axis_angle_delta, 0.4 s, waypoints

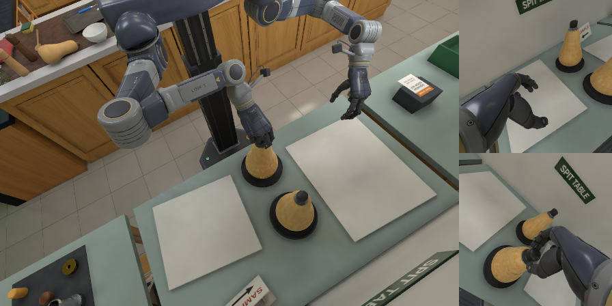R 416 -1 246, 0 -1 -100, 99 12 -1, 36, tips 14 21 125, 24 72 126, 7 72 126, -10 40 64, -21 39 59. L 440 308 217, -7 -35 -93, -98 18 0, 70, tips 15 -5 124, 24 -89 125, 6 -89 125, -10 -40 66, -21 -39 60. Base. Camera 757 -198 866, -48 11 -87, 45 88 -14

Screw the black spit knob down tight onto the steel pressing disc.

right position: -0.1 -0.1 0.0; rotation: 0.01 0.00 1.00 41.1; gripper: 3.6; thumb: 0.0 0.1 0.0; index: 0.0 0.0 0.0; middle: 0.0 0.0 0.0; ring: 0.0 0.0 0.1; little: 0.0 0.0 -0.1
left position: 0.0 0.0 0.0; gripper: 7.0; thumb: 0.0 0.0 0.0; index: 0.0 0.1 0.0; ring: 0.0 0.0 0.0; little: 0.0 -0.1 0.0
base: 0.0 0.0 0.0
